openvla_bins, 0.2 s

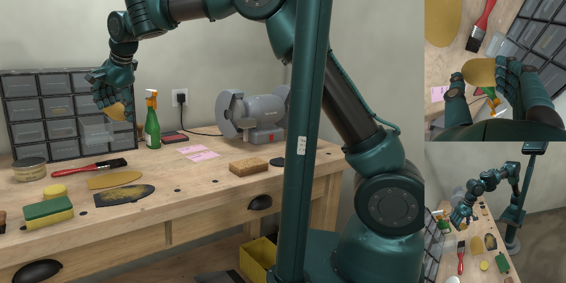R -301 -117 916, -36 68 63, -78 -59 19, 66, tips 0 -76 145, 35 9 146, 12 9 146, -12 9 146, -35 8 146. Camera 379, 0 -95 -30

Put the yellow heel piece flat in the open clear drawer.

107 111 137 133 150 159 104 128 128 128 128 128 128 128 128 128 128 128 128 128 128 128
